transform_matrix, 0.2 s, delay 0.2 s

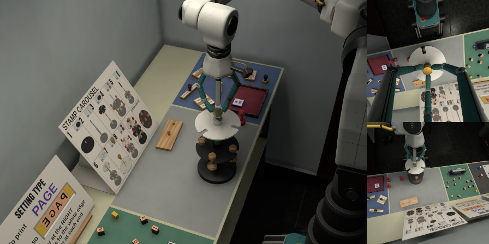R 398 -56 257, 1 0 -100, 64 77 0, 25, tips 0 -19 199, 16 9 199, -16 10 199. Base. Camera 74 830 1140, 31 -64 -70, -91 -40 -4
matrix: -0.767 0.641 0.005 0.398 0.641 0.767 -0.002 -0.056 -0.006 0.002 -1.000 0.257; gripper: 0.025; thumb: 0.000 -0.019 0.199; index: 0.016 0.009 0.199; middle: -0.016 0.010 0.199
base: 0.000 0.000 0.000

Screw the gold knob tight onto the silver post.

matrix: -0.058 0.998 0.009 0.398 0.998 0.058 -0.005 -0.056 -0.005 0.008 -1.000 0.256; gripper: 0.007; thumb: 0.000 -0.013 0.197; index: 0.008 0.005 0.196; middle: -0.009 0.004 0.197
